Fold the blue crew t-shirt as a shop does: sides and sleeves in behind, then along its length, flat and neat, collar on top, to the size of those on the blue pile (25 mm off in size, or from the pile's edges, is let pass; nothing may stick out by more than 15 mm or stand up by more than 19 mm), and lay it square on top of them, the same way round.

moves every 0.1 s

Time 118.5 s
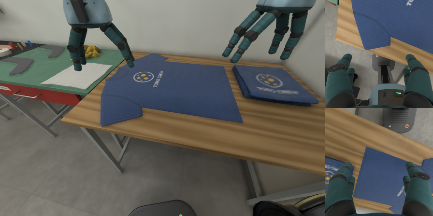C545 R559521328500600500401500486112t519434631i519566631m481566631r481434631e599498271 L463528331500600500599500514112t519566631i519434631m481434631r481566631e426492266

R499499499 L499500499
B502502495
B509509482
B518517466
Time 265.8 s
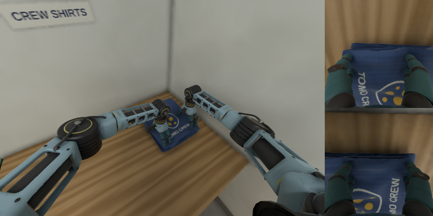C545 R541643375500600500557500418112t518434631i519566631m481566630r481434631e574578306 L499643346500600500444500583112t519566631i519433631m481432631r481567631e444567295

R499503499 Lm500502501r500499500
R499503499t501500501m500500501 Lm500503501
R499504499m500499501
Li500502501m500504501
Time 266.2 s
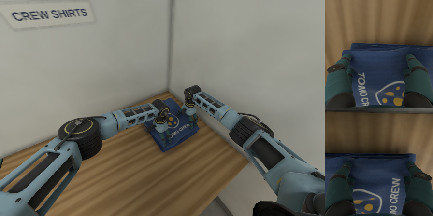C545 R541643375500600500557500418112t519433631i519567630m481568631r481434631e574578306 L499644346500600500444500583112t519566631i519433631m481432630r481567631e445567296

R500504499i500499501m500498501 L500505499
R500504499 Lm500504502r500498500
Li500503501m500505502
R500505499t500501500 L499505499
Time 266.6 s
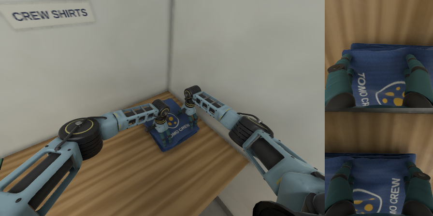C545 R541644375500600500557500418112t519433631i519566631m481567631r481434631e573578306 L499644346501600500444501583112t519566631i519433631m481432630r481567630e445567296

Rm500498500
Li500503501m500505502
R500505499m500497501r500501501 L500506499r500497501
Rt499502500 Li500503501m500506502r500497502
hold
L499505499
Li500503501m500506503r500496502
Rt500501501m500496501
Li500503502
Rt500502501 Lr500496502
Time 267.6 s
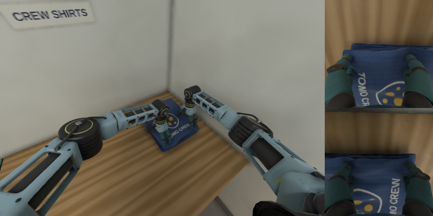C545 R541644375500600500557500418112t518433631i519566631m481566630r481433631e573578307 L499644346501600500444501583112t519567631i519433631m481433631r481567631e445567296

Ri500498501m500496502 Lt500498501i500504502
Rr500502500 Lm500507502
Lr500495501
hold
Rt501502501 Lt500498500
Lm500507503
hold
Li500504501
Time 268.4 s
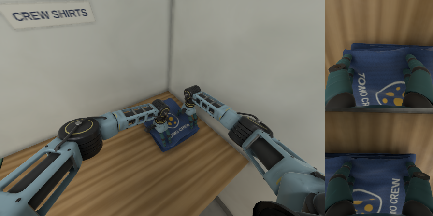C545 R541644375501600500557500418112t519434631i519566631m481567631r481434631e573578307 L499644346501600500444501583112t519566631i519434631m481433631r481566631e445567296

Lr500495502
Rm500495502
R500503499r500502501 L500504499
R500499499 L500499499t500499501
R500494499t500502501 L500494499
R500489499 L499489500i500503501r500496502
